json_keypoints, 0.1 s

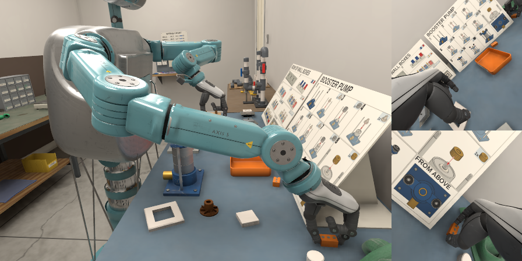R 632 -457 15, 0 1 -100, 100 -3 0, 14, tips 15 26 124, 15 67 126, 6 44 73. L 390 25 129, -3 -1 -100, -100 0 3, 32, tips 15 -14 124, 15 -79 125, 6 -43 74. Base. Camera 454 -885 382, -14 94 -31, 99 13 -7
{"right": {"points": [632.4, -457.9, 135.2, 615.3, -456.7, 15.2, 649.2, -457.8, 15.2], "thumb": [15.2, 26.2, 124.4], "index": [14.9, 66.6, 125.6], "middle": [6.3, 43.6, 72.8]}, "left": {"points": [392.7, 25.3, 248.9, 363.4, 24.6, 129.6, 415.7, 24.6, 128.3], "thumb": [14.8, -13.9, 124.3], "index": [15.0, -79.5, 125.2], "middle": [6.4, -43.0, 73.7]}, "base": [0.0, 0.0, 0.000]}

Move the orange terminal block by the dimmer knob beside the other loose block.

{"right": {"points": [632.3, -458.1, 134.7, 621.9, -457.2, 14.8, 642.1, -457.9, 14.7], "thumb": [16.2, 38.2, 121.4], "index": [16.9, 54.6, 122.6], "middle": [6.3, 43.6, 69.8]}, "left": {"points": [392.7, 25.4, 248.8, 363.4, 24.7, 129.5, 415.9, 24.7, 128.2], "thumb": [14.7, -13.4, 124.3], "index": [14.8, -78.9, 125.2], "middle": [6.5, -43.1, 73.9]}}
